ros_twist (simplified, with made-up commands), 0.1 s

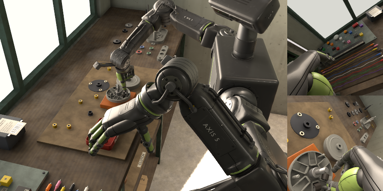R 455 -289 105, -15 1 -99, 18 -98 -4, 9, tips 15 30 125, 16 64 125, 6 43 74, -10 41 66, -22 39 59. L 327 441 457, 0 0 -100, -100 0 0, 96, tips 15 12 123, 21 -106 124, 4 -106 125, -13 -107 122, -28 -104 102. Base. Camera 227 951 976, 9 -80 -59, -99 -12 1

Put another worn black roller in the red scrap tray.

right_twist: {linear: {x: -0.001, y: 0.005, z: -0.038}, angular: {x: 0.00, y: 0.00, z: 0.00}}
right_gripper: {position: 0.008}
right_thumb: {thumb_x: 0.000, thumb_y: 0.000, thumb_z: 0.000}
right_index: {index_x: 0.000, index_y: 0.000, index_z: 0.000}
right_middle: {middle_x: 0.000, middle_y: 0.000, middle_z: 0.000}
right_ring: {ring_x: 0.000, ring_y: 0.000, ring_z: 0.000}
right_little: {little_x: 0.000, little_y: 0.000, little_z: 0.000}
left_twist: {linear: {x: 0.000, y: 0.000, z: 0.000}, angular: {x: 0.00, y: 0.00, z: 0.00}}
left_gripper: {position: 0.096}
left_thumb: {thumb_x: 0.000, thumb_y: 0.000, thumb_z: 0.000}
left_index: {index_x: 0.000, index_y: 0.000, index_z: 0.000}
left_middle: {middle_x: 0.000, middle_y: 0.000, middle_z: 0.000}
left_ring: {ring_x: 0.000, ring_y: 0.000, ring_z: 0.000}
left_little: {little_x: 0.000, little_y: 0.000, little_z: 0.000}
cmd_vel: {linear: {x: 0.000, y: 0.000}, angular: {z: 0.00}}
